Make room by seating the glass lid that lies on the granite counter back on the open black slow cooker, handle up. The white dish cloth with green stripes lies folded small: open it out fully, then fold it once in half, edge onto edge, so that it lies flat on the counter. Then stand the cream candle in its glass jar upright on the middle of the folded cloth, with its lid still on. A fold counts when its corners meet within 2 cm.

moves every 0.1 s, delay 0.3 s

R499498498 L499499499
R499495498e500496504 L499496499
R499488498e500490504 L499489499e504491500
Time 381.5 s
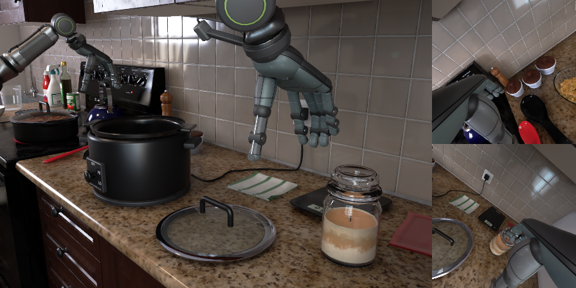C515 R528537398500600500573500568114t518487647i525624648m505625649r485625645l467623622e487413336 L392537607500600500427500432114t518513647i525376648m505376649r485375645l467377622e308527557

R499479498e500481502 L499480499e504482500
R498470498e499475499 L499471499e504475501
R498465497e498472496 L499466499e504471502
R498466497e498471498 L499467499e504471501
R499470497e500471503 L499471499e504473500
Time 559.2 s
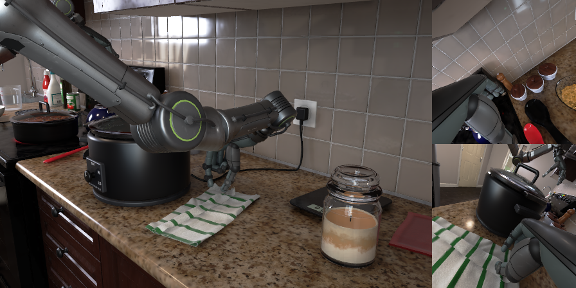C515 R502585482483598494419490557012t518534648i518577649m508551588r488548579l475546571e479532412 L392521607500600500427500432114t518513647i525376648m505376649r485375645l467377622e308511557

R497503451506499494500
R496506463
R497506477
R498504489500500500500
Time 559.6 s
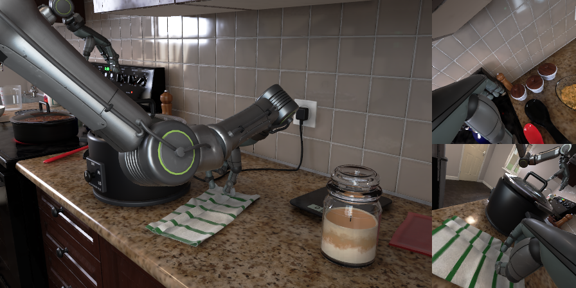C515 R503583468491600501418492557012t518534648i518577649m508551588r488548579l475546571e477543395 L392521607500600500427500432114t518513647i525376648m505376649r485375645l467377622e308511557

hold
hold
hold
R497505498500501499500
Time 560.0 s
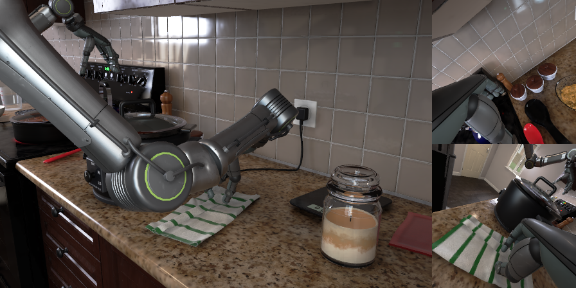C515 R502584459494600504417493556012t518534648i518577649m508551588r488548579l475546571e475547386 L392521607500600500427500432114t518513647i525376648m505376649r485375645l467377622e308511557

R494512498500502499500t500504500i500496500
R492518498500503498500t500505500i500495500
R492520498i500495500
R494518498499502499500t500502499i500497499
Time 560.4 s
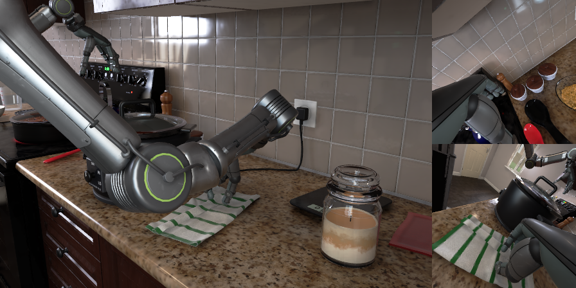C515 R502585459494600504418493556012t518534648i518577649m508551588r488548579l475546571e474547386 L392521607500600500427500432114t518513647i525376648m505376649r485375645l467377622e308511557

R496515498t501509497i502491497m500500498r500500497l500501498
Rt500499500i500500501m500500501r500499500l500501500
Rt500503499i500496499m500500499r500500499l500500499
Rt500508498i501491497m500500497r500501497l500500498
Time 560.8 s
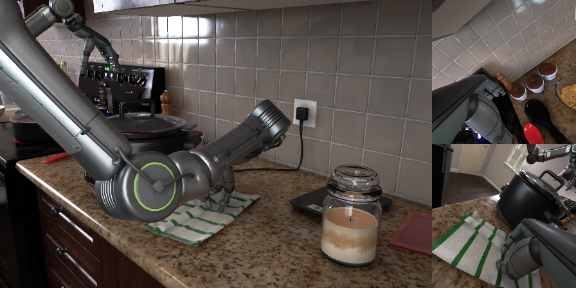C515 R500591458496600503419495558005t518539648i519572649m508551588r488548579l475546571e470551385 L392521607500600500427500432114t518513647i525376648m505376649r485375645l467377622e308511557

Rt500508498i501492497r500500496l501500497
Rt500504499m500500496r500500496l501501497
Rt499493503i498509503m499500503r500500502l500500502
R500499498500500499500t499489503i498513503m500500503r500500502l500500502
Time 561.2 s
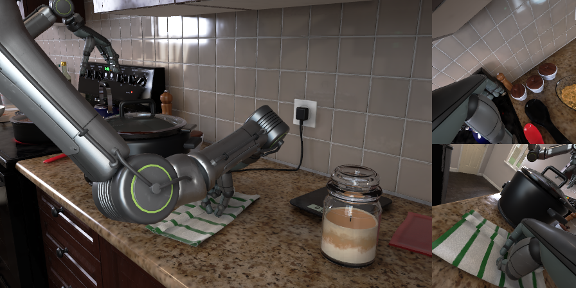C515 R499594458496600503419495559000t518545646i520565647m508552586r489548577l475547569e470551385 L392521607500600500427500432114t518513647i525376648m505376649r485375645l467377622e308511557

R501500498m500500503l500499503
R502500497t500493500m500500502r500500503l500500502
Rt501495500
R501500498l500500501
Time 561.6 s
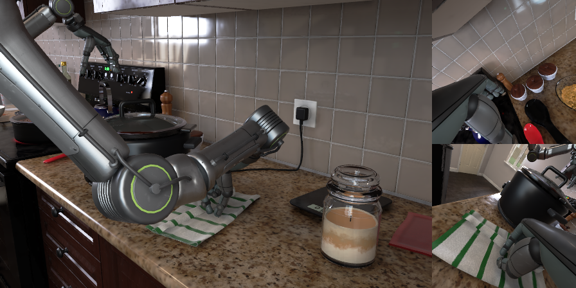C515 R499593458496600503419495559001t518542648i519569649m507552587r489548576l475547569e469551385 L392521607500600500427500432114t518513647i525376648m505376649r485375645l467377622e308511557

Rt501496501
hold
Rt500497501
hold
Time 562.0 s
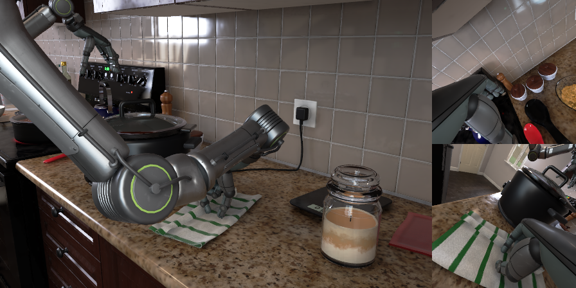C515 R500593458497600503419496559009t518536647i518575649m508552589r489548579l475547571e470551385 L392521607500600500427500432114t518513647i525376648m505376649r485375645l467377622e308512557

hold
R497500500t500495500i500504500
R494500503t500491500i500507500
R492500504t500486500i500510500
